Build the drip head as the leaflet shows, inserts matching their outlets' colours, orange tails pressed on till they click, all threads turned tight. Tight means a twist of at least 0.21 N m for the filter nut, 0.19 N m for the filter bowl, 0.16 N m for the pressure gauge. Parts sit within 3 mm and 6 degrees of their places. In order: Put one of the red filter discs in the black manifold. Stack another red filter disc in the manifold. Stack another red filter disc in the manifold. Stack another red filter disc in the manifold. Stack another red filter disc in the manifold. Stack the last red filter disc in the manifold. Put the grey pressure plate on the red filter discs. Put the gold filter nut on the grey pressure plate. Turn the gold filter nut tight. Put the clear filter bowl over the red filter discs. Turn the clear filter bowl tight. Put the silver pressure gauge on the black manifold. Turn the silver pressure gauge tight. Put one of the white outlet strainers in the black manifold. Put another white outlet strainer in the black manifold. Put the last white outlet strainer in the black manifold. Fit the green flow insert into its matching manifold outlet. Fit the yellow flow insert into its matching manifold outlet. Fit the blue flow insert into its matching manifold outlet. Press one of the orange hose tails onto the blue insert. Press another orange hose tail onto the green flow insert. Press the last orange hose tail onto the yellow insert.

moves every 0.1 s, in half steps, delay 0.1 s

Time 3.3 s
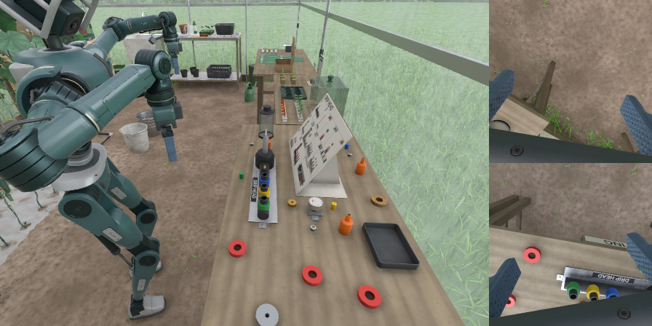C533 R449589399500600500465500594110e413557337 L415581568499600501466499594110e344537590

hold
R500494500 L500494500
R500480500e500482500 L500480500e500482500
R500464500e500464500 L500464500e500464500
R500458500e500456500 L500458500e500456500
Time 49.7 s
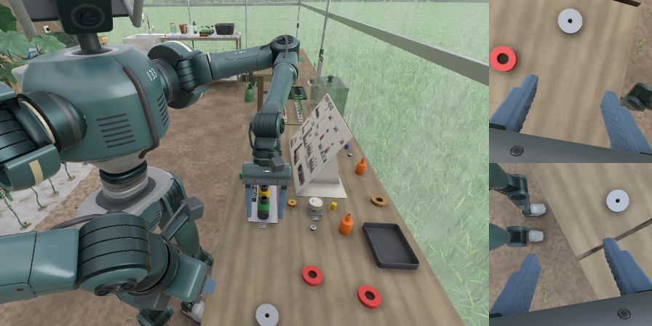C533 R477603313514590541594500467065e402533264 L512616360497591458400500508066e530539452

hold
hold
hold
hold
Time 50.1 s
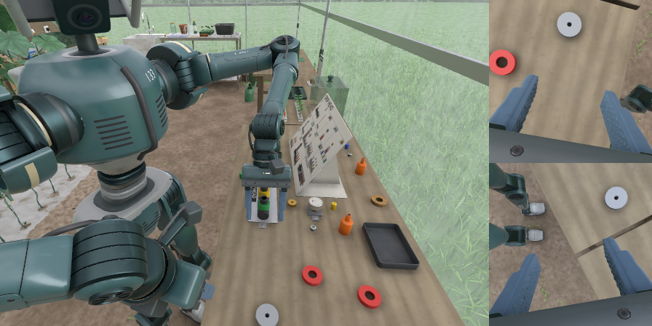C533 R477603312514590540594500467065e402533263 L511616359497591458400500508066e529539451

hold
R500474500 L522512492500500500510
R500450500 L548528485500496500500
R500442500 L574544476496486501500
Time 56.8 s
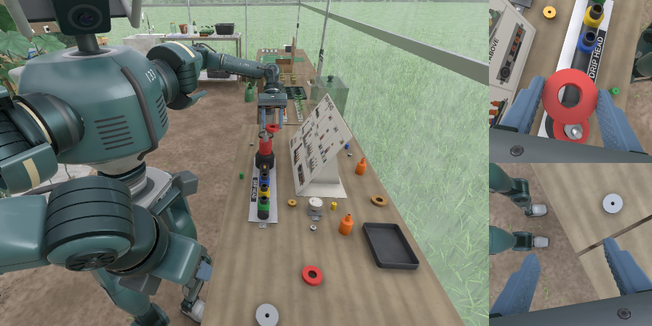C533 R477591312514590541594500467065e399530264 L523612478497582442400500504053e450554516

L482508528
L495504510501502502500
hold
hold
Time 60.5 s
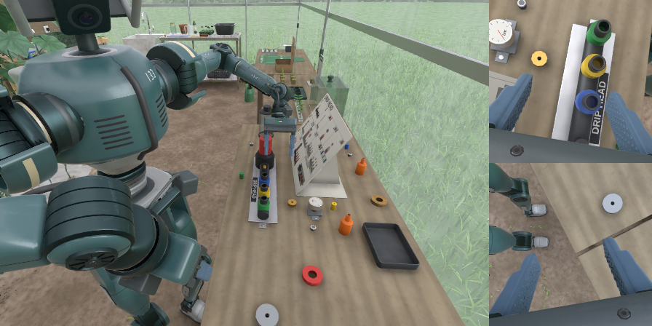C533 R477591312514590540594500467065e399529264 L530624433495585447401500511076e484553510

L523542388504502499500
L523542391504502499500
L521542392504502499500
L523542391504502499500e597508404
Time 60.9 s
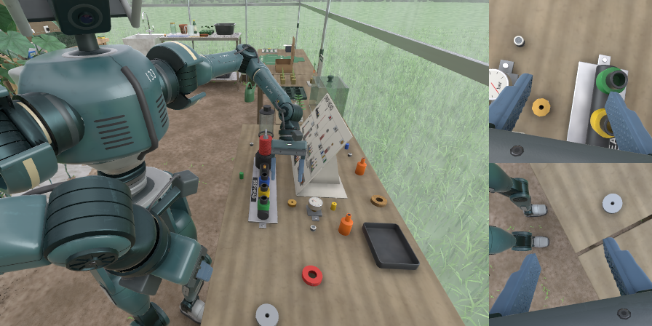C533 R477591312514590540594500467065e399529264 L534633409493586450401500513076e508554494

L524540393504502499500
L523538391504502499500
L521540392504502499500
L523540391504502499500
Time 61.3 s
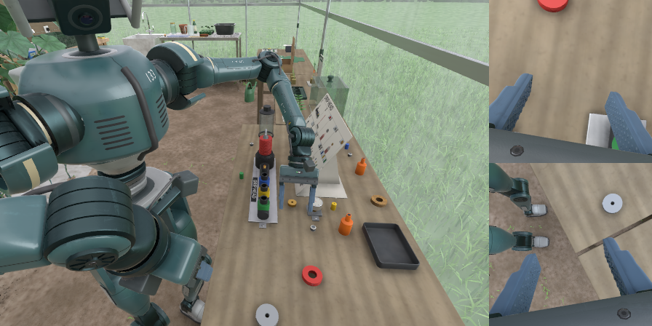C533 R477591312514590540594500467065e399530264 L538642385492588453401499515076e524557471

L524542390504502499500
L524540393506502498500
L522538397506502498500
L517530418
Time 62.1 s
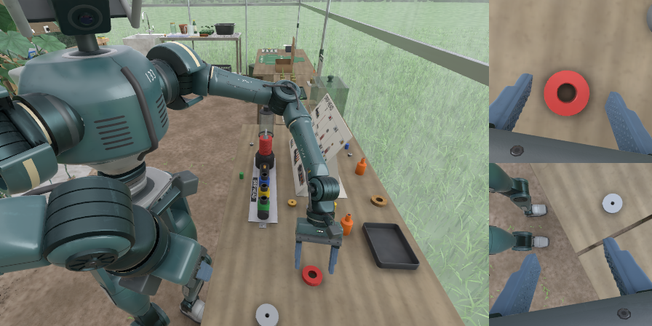C533 R477591312514590540594500467065e399530264 L544655350492590458401500517076e529568436

L501500502
L500504500
L500518503502502499500
L500532503500502497491
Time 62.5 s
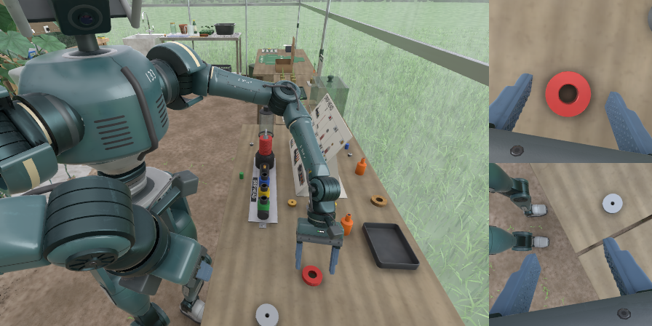C533 R477591312514590540594500467065e399530264 L544655350492590458402500517076e529569436

L500538503e495514488
L500534503e495514488
L500520500
L498508501
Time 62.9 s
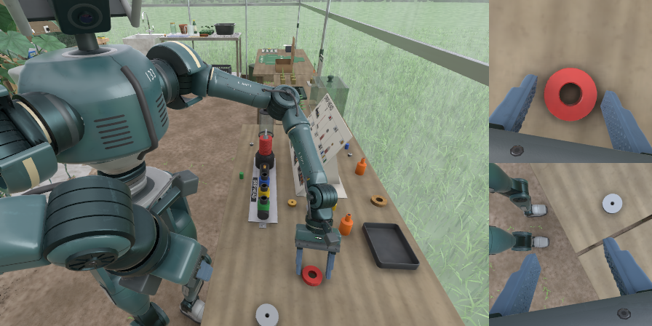C533 R477591312514590540594500467065e399529264 L544663351493590458402501518067e528572434

hold
L501500502500498500482
hold
hold
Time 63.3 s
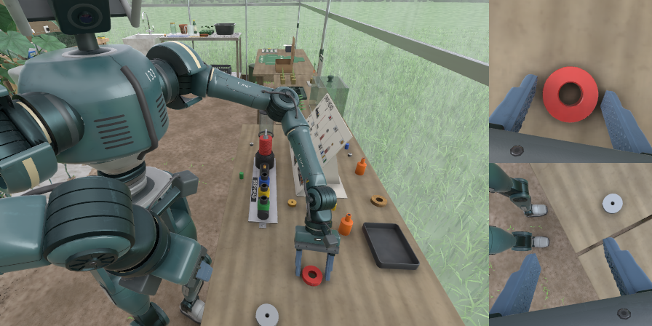C533 R477591312514590540594500467065e399529264 L544663351493590458402501518062e528572434

hold
L500500500500500500493
hold
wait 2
L500480503
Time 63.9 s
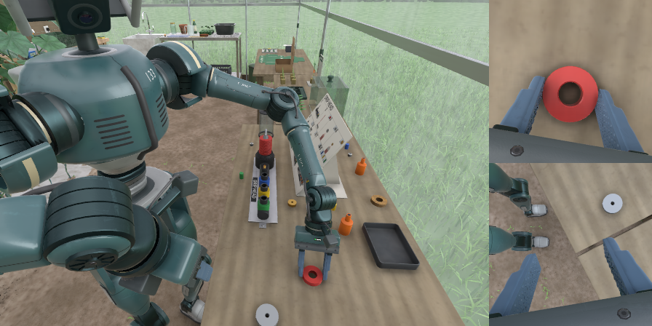C533 R477591312514590540594500467065e399529264 L544663351493590458402501517053e528572434

L500460513
L507450542
L510448570
L515448592
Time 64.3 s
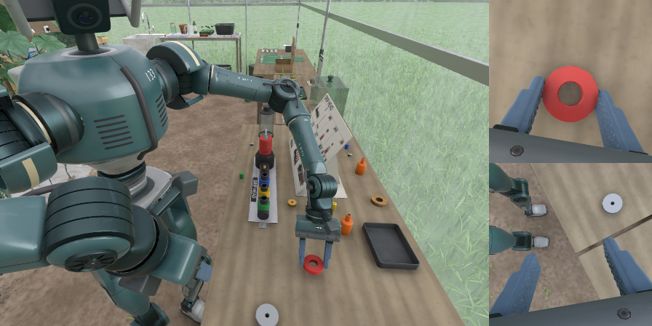C533 R477591312514590541594500467065e399529264 L546653359494590458401501517053e530565445

L514450603501502502500
L510452607501504502500
L503454608500504500500
L494458610500504500500
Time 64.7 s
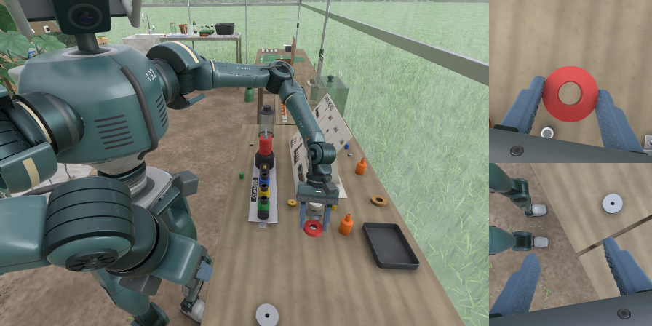C533 R477591312514590541594500467065e399529264 L548644379493590458402501519053e527559461

L487460611501506502500
L478462610501506502500
L471464608
L467466609500504500500
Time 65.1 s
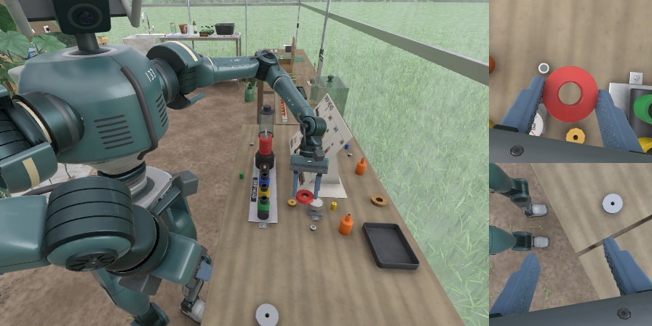C533 R477591312514590541594500467065e399529264 L544634407491591459402501522053e513554489

L463466608500506500500
L460468607501506502500
L460466607501506502500
L463466608e401500553
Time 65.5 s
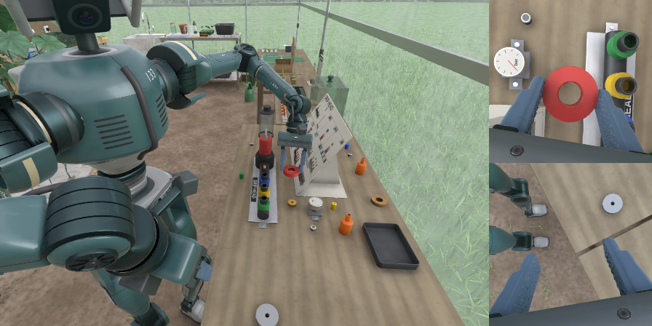C533 R477591312514590541594500467065e399529264 L536626430490591459403501526053e493552505

L464466609501504502500e400508546
L466464608501506502500e405508536
L467464607501506502500e410508527
L467462609500504500500
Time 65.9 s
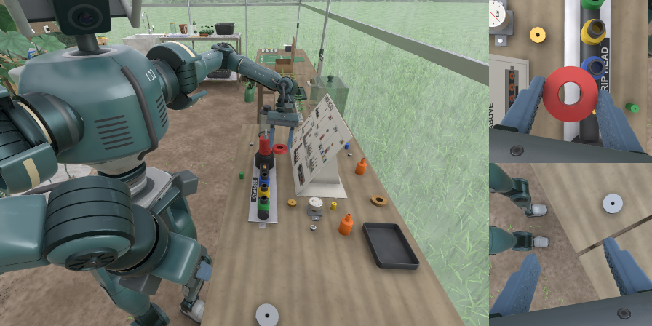C533 R477591312514590541594500467065e399530264 L529618454488591460404501529053e472553514

L467464609500504500500
L470468607501504502500
L472476603501506502500
L480494578e469506500
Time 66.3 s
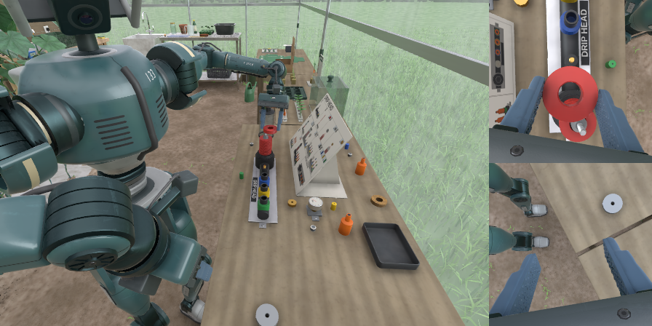C533 R477591312514590541594500467065e399530264 L522611477487591460405501532053e456553516

L487510550
L494512524
hold
L501500502
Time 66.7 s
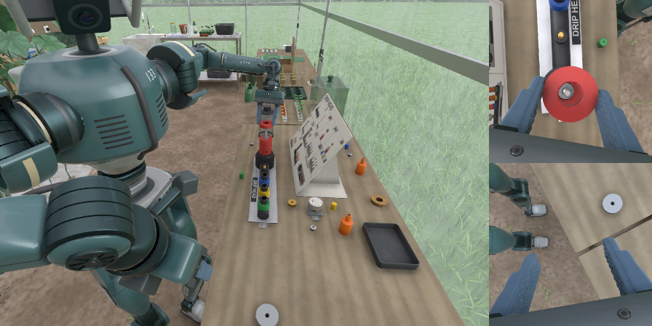C533 R477591312514590540594500467065e399529264 L520613484486591460406500533053e454554516

hold
L500504500
L501522502
L503542500
L503552500
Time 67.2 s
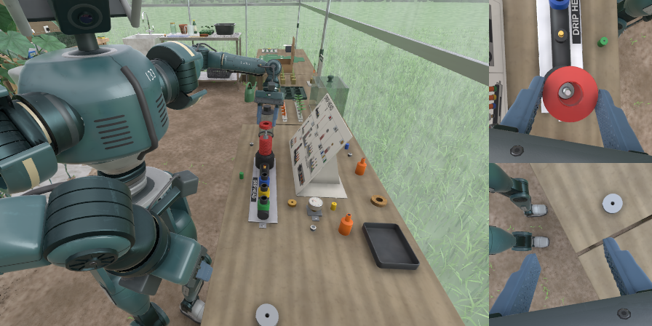C533 R477591312514590540594500467065e399529264 L521616484486591460406500533053e455554516

L501552502
L501538502500500500500
L500522500
L500510500
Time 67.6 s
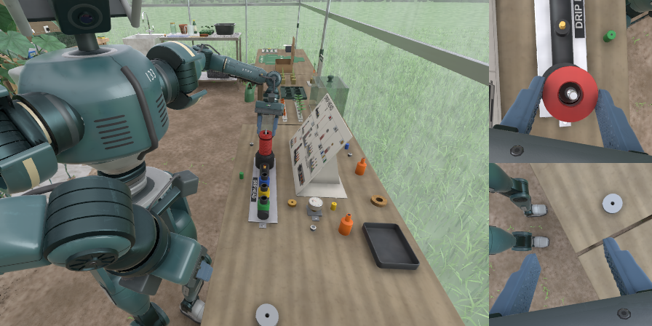C533 R477591312514590540594500467065e399529264 L521625484486591460406500533053e457555516

hold
hold
hold
L500500500500500500513
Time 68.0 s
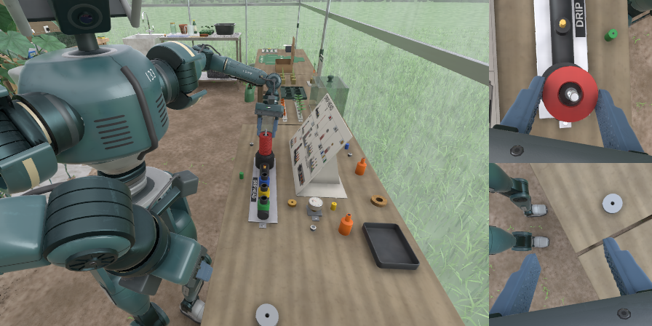C533 R477591312514590540594500467065e399529264 L521626484486591460406500533053e457555516

hold
hold
hold
L500486500
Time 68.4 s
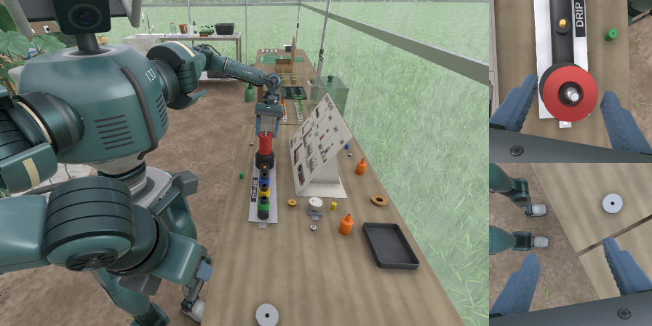C533 R477591312514590540594500467065e399529264 L521626484486591460406500533066e457555516

L500460500e487502500
L500446497e487502500
L499448493e490498501
L498464470e500496500
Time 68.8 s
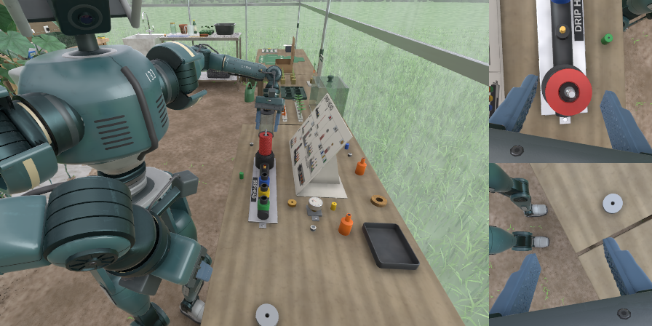C533 R477591312514590540594500467065e399530264 L521618484486591460406500533066e455555516

L499490438498498501500e510502499
L503508408500496500510
L503522390500494500500
L501528381500494500500
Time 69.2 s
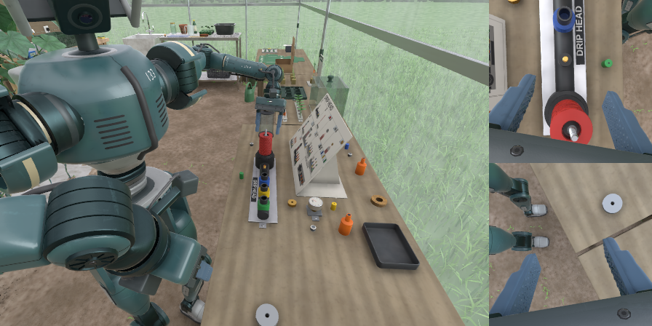C533 R477591312514590540594500467065e399529264 L521616469487591460405500531075e457554516

L500530379500494500500e562502492
L503530380498494501500
L502530382498494501500
L501532381500494500500
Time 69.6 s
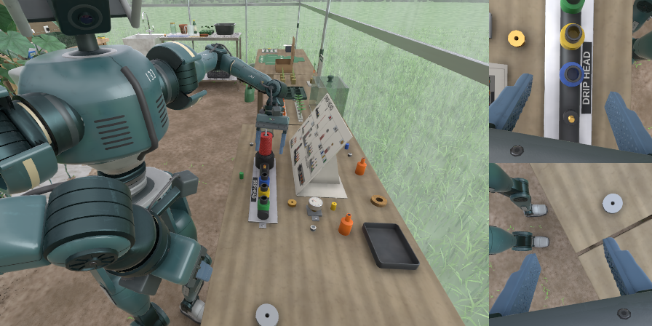C533 R477591312514590540594500467065e399530264 L521624439488591460404499526076e476553513

L503532380499494498500
L501532381499494498500
L503532380499494498500
L503532380500494500500
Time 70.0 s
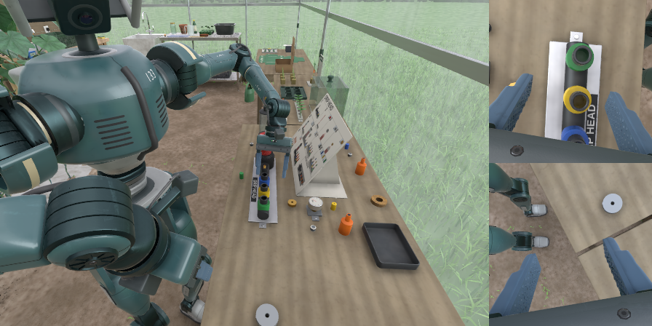C533 R477591312514590540594500467065e399530264 L520631413490591459403500522076e500553501

L504532381500494500500e606504405
L501532381499494498500e595506393
L501532381
L497532379500496500500
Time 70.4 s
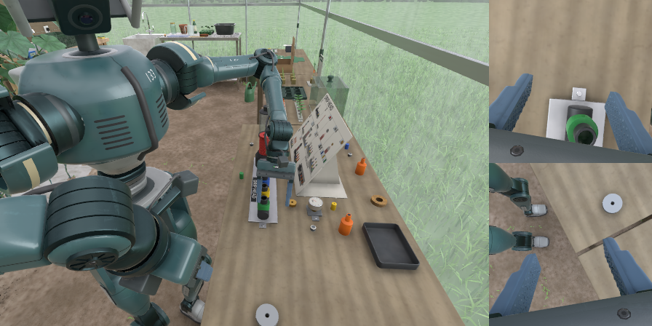C533 R477591312514590540594500467065e399530264 L520638387491590458402499519076e520555478

L495532380
L493532380
L491532382
L490532383e517528378
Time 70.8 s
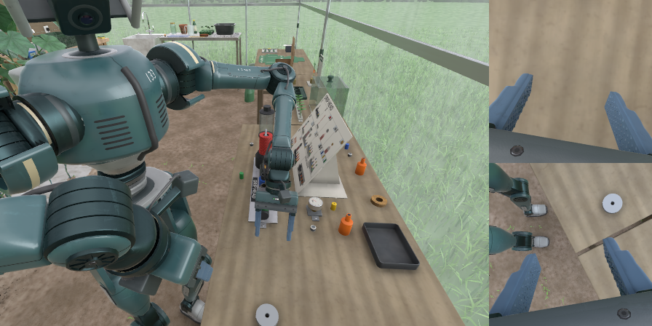C533 R477591312514590540594500467065e399530264 L517645362491591458402499518076e529562452

L488532381
L488530381
L487532383
L489526401
